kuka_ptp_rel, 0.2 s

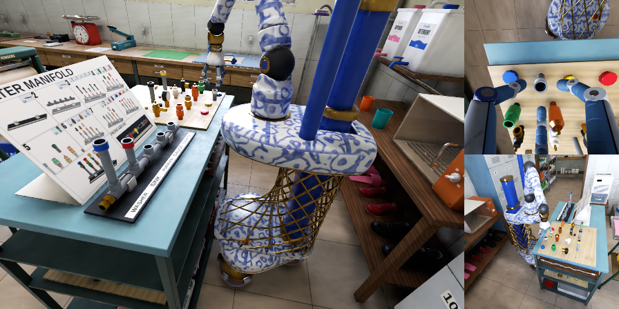R joints 49 24 1 115 -1 41 -106, 332 -306 902, 0 0 -100, 53 85 0, 56, tips 0 -37 147, 31 18 146, -31 18 147. Torso joints 523. Base. Camera 99 754 1235, 9 -81 -58, -99 -16 6

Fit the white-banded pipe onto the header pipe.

PTP_REL {A1 -0.06, A2 1.55, A3 0.00, A4 0.16, A5 -0.06, A6 -1.69, A7 0.11}
GRIP(47.2)
SET_thumb({thumb_x 0.0, thumb_y 6.1, thumb_z 0.0})
SET_index({index_x -4.1, index_y -2.1, index_z 0.1})
SET_middle({middle_x 3.9, middle_y -2.0, middle_z 0.0})
